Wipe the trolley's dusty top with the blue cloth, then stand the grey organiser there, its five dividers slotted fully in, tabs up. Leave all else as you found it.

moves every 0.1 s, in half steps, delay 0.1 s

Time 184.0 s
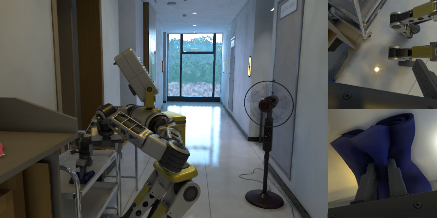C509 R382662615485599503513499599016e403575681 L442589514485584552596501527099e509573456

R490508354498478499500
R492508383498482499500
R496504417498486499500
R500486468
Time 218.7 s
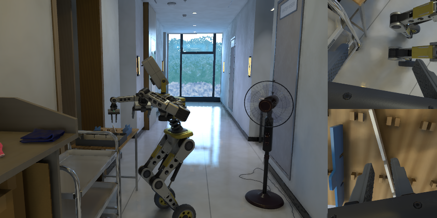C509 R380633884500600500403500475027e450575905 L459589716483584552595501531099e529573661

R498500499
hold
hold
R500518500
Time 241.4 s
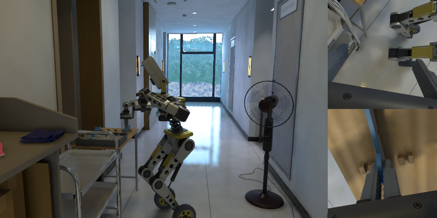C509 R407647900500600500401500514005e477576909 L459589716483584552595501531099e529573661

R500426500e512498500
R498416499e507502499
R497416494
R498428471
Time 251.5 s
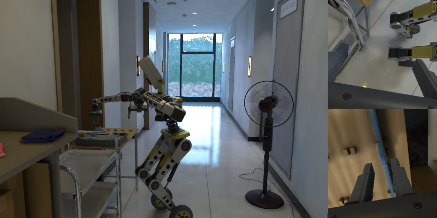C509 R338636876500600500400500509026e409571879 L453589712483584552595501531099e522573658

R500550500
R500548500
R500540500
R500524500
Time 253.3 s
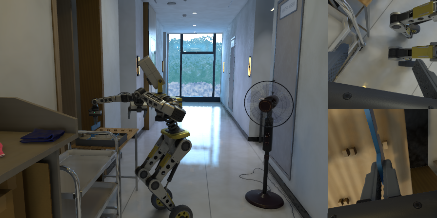C509 R338636876500600500400500509005e409572879 L453589712483584552595501531099e522573658

R518430464
R533452433
R545478408
R553496392
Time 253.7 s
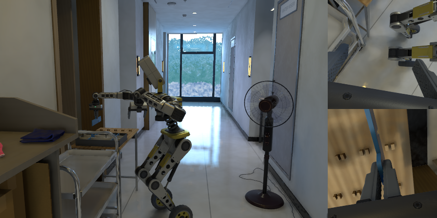C509 R342620866499600500400499510005e412567883 L453589712483584552595500531099e522572658

R557506385498502499500
R557508385
R557508383e487496486 Le498500499
R557506383e477492476
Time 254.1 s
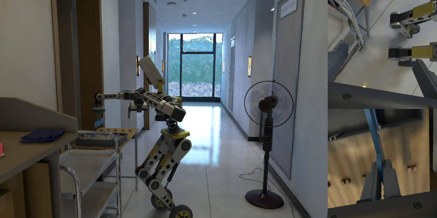C509 R353621845499600500401499511005e414568884 L453589712483584552595500531099e522572658

R556504384
R557506385
R555508389
R551508396
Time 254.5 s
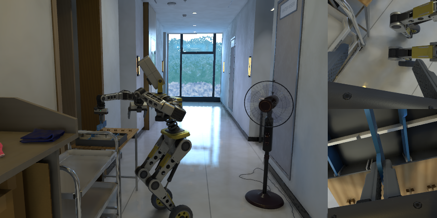C509 R366622817499600500401499511005e408567878 L453589712483584552595501531099e523572658

R542516418
R530526443e478502462
R515534469498502499500
R505536487
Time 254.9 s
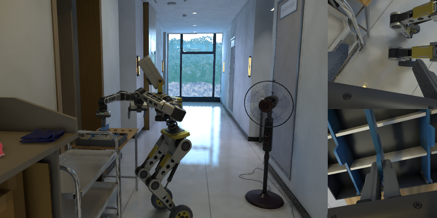C509 R374626802500600500401500511005e402567869 L453589712483584552595501531099e523572658

R502524497500500500500
R500508500
hold
hold
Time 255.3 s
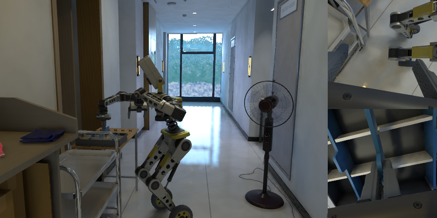C509 R375631801500600500401500511005e401569868 L453589712483584552595501531099e523572658

R499504502505500498500
R499508502510500499500
R500512500510500499500
R500512500
R500512500
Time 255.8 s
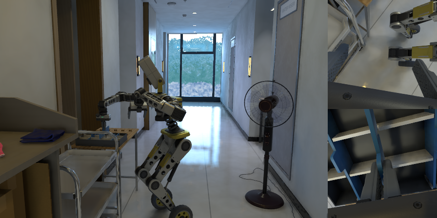C509 R375632801501600505401500511005e400569865 L453589712483584552595501531099e523572658

R499510497
R500508496
R500506496
R498506499497500501500
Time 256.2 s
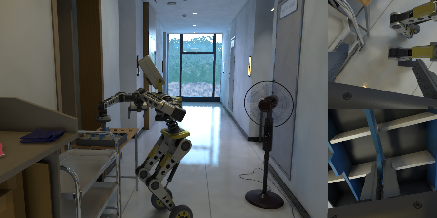C509 R374634801501600506401500511005e400570864 L453589712483584552595501531099e523572658

R499506502495500502500
R501510503493500501500
R501514503493500501500
R501520503
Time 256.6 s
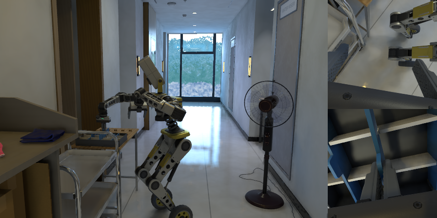C509 R374636801500600502401500511005e400571866 L453589712483584552595501531099e523572658

R501524503
R500528500
R500530500
R500528500
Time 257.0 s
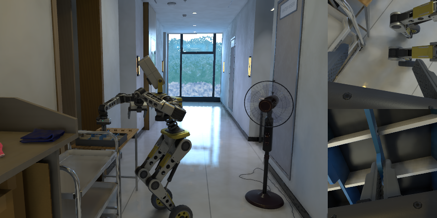C509 R375640801500600500401500511005e401573867 L453589712483584552595501531099e523572658

R500526500
R500522500
R500520500
hold
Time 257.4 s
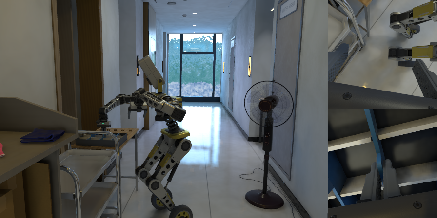C509 R375647801500600501401500511005e401575866 L453589712483584552595501531099e523572658

hold
hold
R500510500500500500521 L491508511496502500460
R500508500 L484518525492504498460
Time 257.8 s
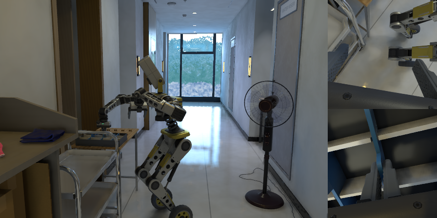C509 R375647801500600500401500511005e401575866 L453589712483584551595501531098e523572658

R500492500 L471532543488508498460
R500464500e502480508 L465542558482510499470
R496438503500498500500e503470511 L455552571478512499500
R492424507500492500500 L452556578474514497500
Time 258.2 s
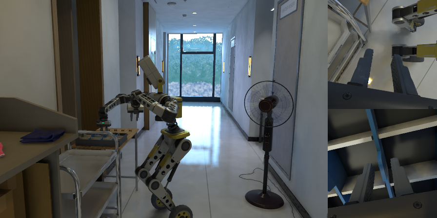C509 R375645801500600500401500511026e401574866 L447595721486589545597502526029e509575658

R477436524503470504500 L450558582472516496500
R462460543506448510503 L448558581473516499500
R455484552507438513500 L448558581473514499500
R452498553508434511500 L448558581473514499500
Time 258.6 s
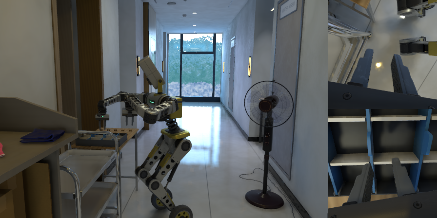C509 R369632807495600502401495484029e403569870 L435609740493596525599504512029e480578667

R450506552508434511500 L448558581474514497500
R450506552509434512500 L446558580474514497500
R451506555512434511500 L448558581473516499500
R451504555512432511500e515496522 L449556579473516499500
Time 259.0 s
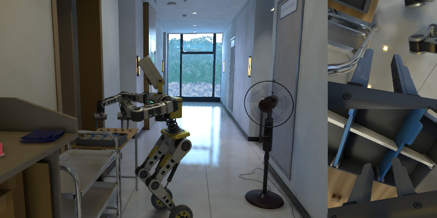C509 R358632819485599503421490439029e406569876 L424622758497600506600503501029e457579686

R452504553515434511500e516494520 L451552571476514498500
R452504553516436512500e514498517 L456544562480512498500
R454504550516436512500e514500517 L466534548487508499500
R457502547515442511500 L478522531491504500500
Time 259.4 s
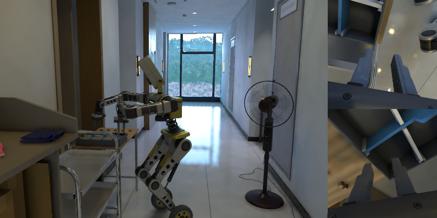C509 R349634829477597504454493412029e409569880 L416631771499600491600500491029e444579710

R467502534511456509500 L489512515496502500500
R477502524509470505500 L497504505
R489500512505484503500
hold
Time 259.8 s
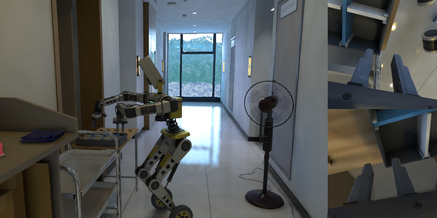C509 R341634837470595504488500401029e411569882 L413634775499599486599500489029e443579717

hold
hold
R500518500 L500518500
R500536500 L500536500
R500548500 L500548500
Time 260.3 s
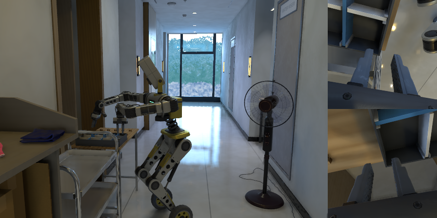C509 R341635837469595504488500401029e412569882 L413635775499599486599500489029e443580717

R500552500 L500552500
R500554500 L500554500
R500552500 L500552500
R500546500 L500546500
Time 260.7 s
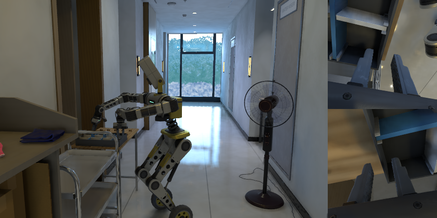C509 R341646837470595504488500401029e410572880 L413646775499599486599500489029e444586718

R500538500 L500538500
R500522500 L500522500
hold
hold
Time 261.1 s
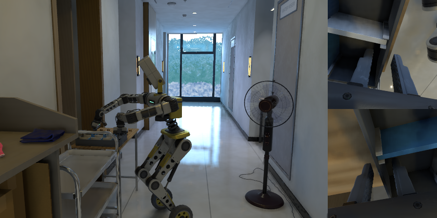C509 R341654837470595504488500401029e409575879 L413654776499599486599500489029e445590719

R500500500500498500470 L500500500500500500471
hold
hold
hold
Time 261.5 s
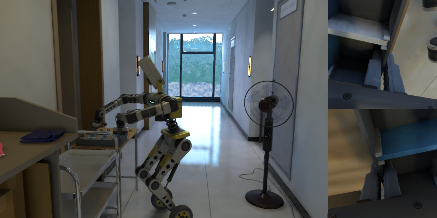C509 R341654837470595503489500401004e409575879 L413654776499599486599500489004e445590719

hold
hold
R499486502 L501486498
R499470502 L501468498
R498444499499500502500 L499446497e492466493
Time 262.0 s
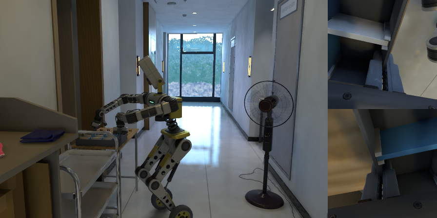C509 R342653837470595504489500401004e409575879 L413653776499599487599499489004e445590719

R498426499 L501430498
R498412499e510474515 L500412500
R498404499e510474515 L501406498
R501402498e510478510 L500406496499502502500
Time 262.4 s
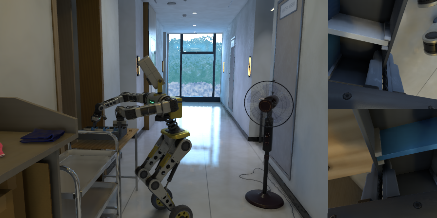C509 R341638837471595503489500401004e411571881 L413638776500599486599499489004e443582717

R506404497501504503500e509478509 L501408487e497442485
R518406492501508503500e504484505 L501410470499508502500e503432470
R531410485501514503500e508482507 L502416451499514502500e512424454
R553420475499522502500e508480507 L502424423499522502500e525428431
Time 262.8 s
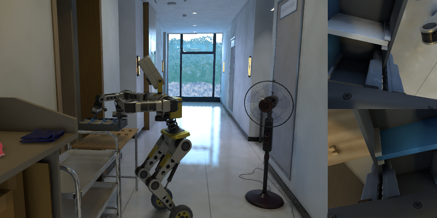C509 R344619836470595505484500401004e413567883 L413619771499599486599499484004e443570714

R573430463499530502500 L499432399499530502500e537448413
R593448453499536502500 L497450379499536502500e548474403
R602466445499540502500 L492466372499540502500e558488400
R610480438499542502500 L487480371500542500500e559500411
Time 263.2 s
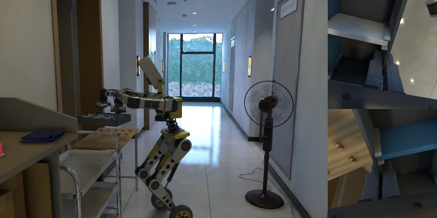C509 R361607828472595512461500408004e413563883 L412607749495599487592500461004e450559697

R612488435500542500500 L484488377500542500500e559504423
R614490428499542502500 L481492382500542500500e558506434
R616492423499542502500 L478492387499542502500e553504447
R616492416499542502500e456448411 L476490392499542502500e546506455
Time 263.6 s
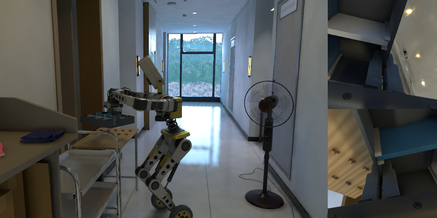C509 R385605814477595521434500425004e407560876 L408605723492599490575499434004e462560679

R615492413499542502500e463428394 L474490398499542502500e538504464
R603490418500538500500e470436389 L477492414502538501500e529504477
R589492426500532500500e477458393 L479492431500532500500e520502484
R566494443499524502500e486474414 L483492449499524502500e512500491
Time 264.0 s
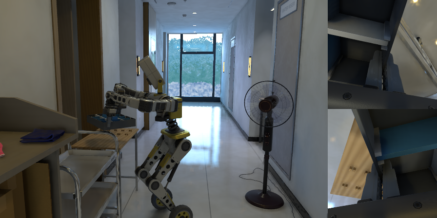C509 R405603798483595526417501445004e399548855 L404604704489599492555500417004e471561672

R548496460499518502500e493484439 L489494466499516502500e508500493
R526498478e498492467 L495496484500508500500e504500497
Re500496488 Le503500499
hold
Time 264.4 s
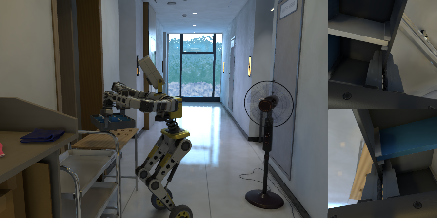C509 R416603789487595528410501456004e397544841 L401604696488599494543499410004e473562671

R502496501
L500498500501500503500
hold
L500496500 B500500502
B500500507
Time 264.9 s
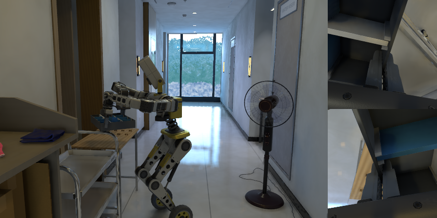C509 R416603789487595528410500456004e397544841 L401604696488599494543500410004e473562670

B500500516
B500500525
R501496498 L501496498 B500500533
B500500541
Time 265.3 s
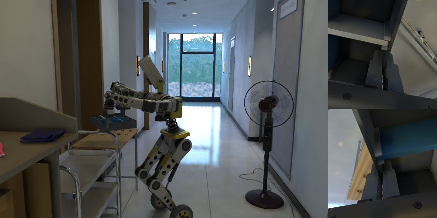C509 R416603786486595528411500454004e394544836 L404603693488599493546500411004e478562669

R501496498 L503496499 B500500548
B500500555
B500500561
B500500567
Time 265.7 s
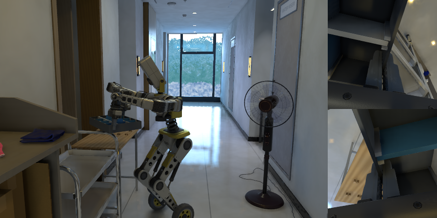C509 R416603775482595525418500442004e389544821 L417603681489599492558500418004e495562667

L500496500 B500500572
B500500576
B500500579
R503496499 L502496501 B500500582
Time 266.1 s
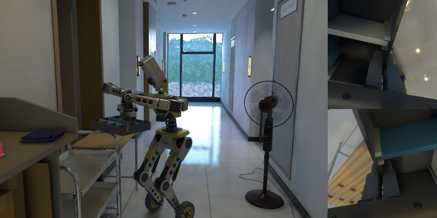C509 R421603755477595521434500425004e384544796 L444603664491599490575500434004e520562668

B500500584
B500500584
B500500583
B500500582
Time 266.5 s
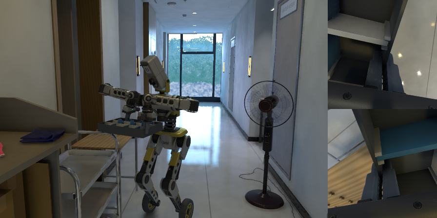C509 R432603736473595514454500411004e386544766 L477603653494599488589500454004e549562676

B500500581
B500500578
B500500574
B500500569
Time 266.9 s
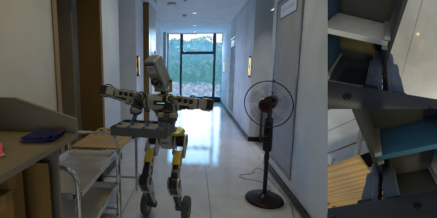C509 R444603723470595508474500403004e394544739 L506603651497599487597500474004e575562691

B500500564
B500500558
L497496501 B500500551
B500500544
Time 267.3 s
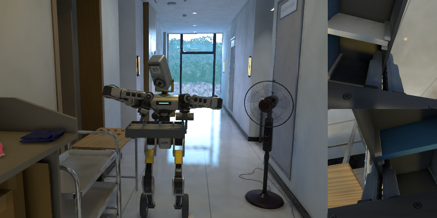C509 R460603712469595501496500400004e405544719 L536603655500599486600500496004e592562707

R497498501 B500500536
B500500528
B500500520
L498496499 B500500512
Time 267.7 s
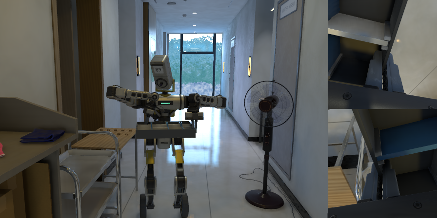C509 R468603707469595498508500400004e413544709 L550603660501599486600500508004e600562717

B502500505
B509500506
R500496500 B521500513
B534501523
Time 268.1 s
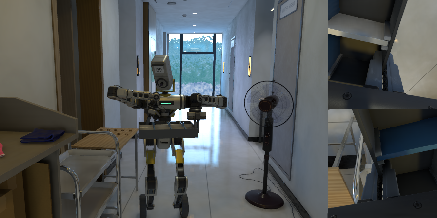C509 R470603706469595497510500401004e415544705 L553603660502599486600500510004e602562718

B546501530
B554502536
B560502539
B564503542
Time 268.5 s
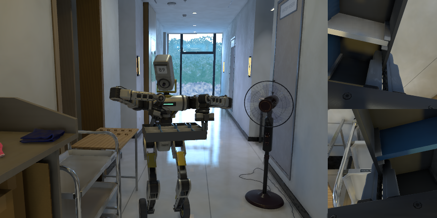C509 R480603685470595494518500402004e425544680 L566603647503599487598500518004e610562709

R502496501 B565503543
B563502542
L501496503 B559502539
B553502535
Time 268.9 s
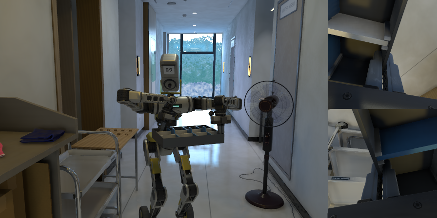C509 R498603656470595491531500405004e444544644 L588604629504599487595500530004e623562696

B544502529
B533501522
L497494501 B520500514
L496494500 B508500506
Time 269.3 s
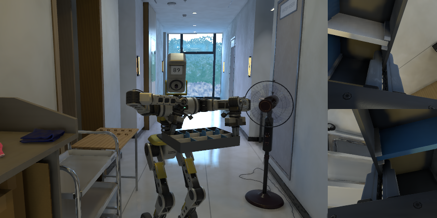C509 R511603638471595489539501408004e460544620 L604604618505599488592500538004e634562688

B501500498
B500500492
R500496500 B502500487
B504500481
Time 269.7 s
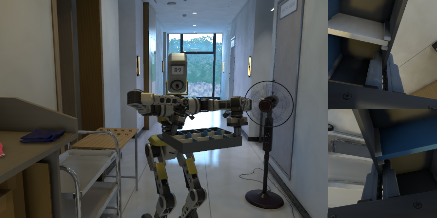C509 R513603635471595488539500408004e460544618 L606603616506599488592500539004e634562686

B505500476
R500496500498500499500 B506499471
B507499466
L498496499 B508500460
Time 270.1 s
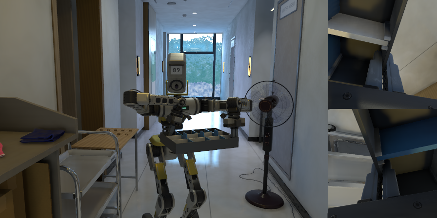C509 R508603634471595490533500405004e454544621 L598603608505599487595500532004e632562677

R499496502 L498496499499500502500 B508500455
B508500451
B509499447
B510499443
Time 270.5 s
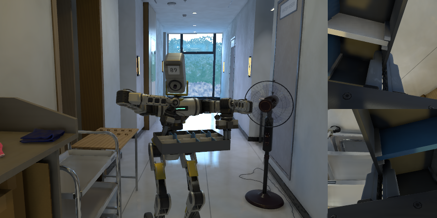C509 R497603633470595494520500402004e443544627 L584603596503599487598500520004e626562659

B511499438
B512500434
B513500431
B513499428
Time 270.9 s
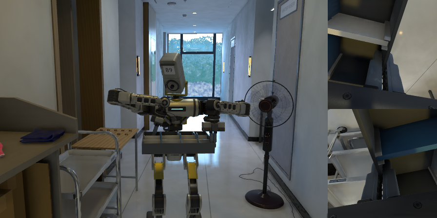C509 R483603634469595500501500400004e428544638 L561603581500599486600500501004e615562636

B513499425
L497496501 B513499422
L499496502499500502500 B514499419
B515499417
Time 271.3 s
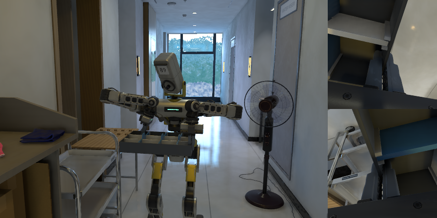C509 R466603639470595507479500402004e414544655 L531603570497599487598500479004e595562611

B515499416
R500496500 B515499415
B515499414
L499496502499500502500 B516499413
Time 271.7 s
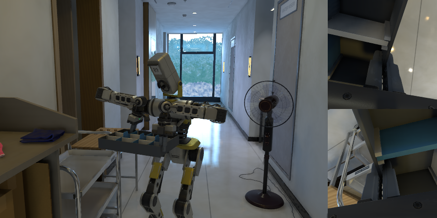C509 R449603648472595514456500410004e403544677 L495603566494599488590500456004e567562590

B516498412
B515498412
B515499413
R502496501 B515499414
